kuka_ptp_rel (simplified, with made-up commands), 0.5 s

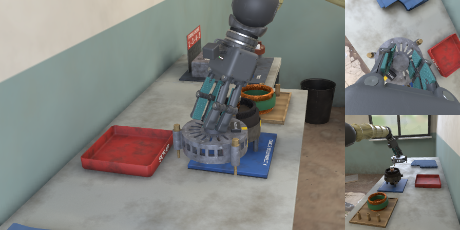R joints 116 21 78 92 95 69 49, 827 99 974, 41 17 -90, 39 -92 0, 42. Torso joints 431. Camera 893 836 1318, 1 -91 -41, -100 2 -6

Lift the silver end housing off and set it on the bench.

PTP_REL {A1 -4.12, A2 0.19, A3 -2.92, A4 2.81, A5 -5.48, A6 -4.27, A7 3.49}
GRIP(32.6)
SET_torso({t1 -1.1})
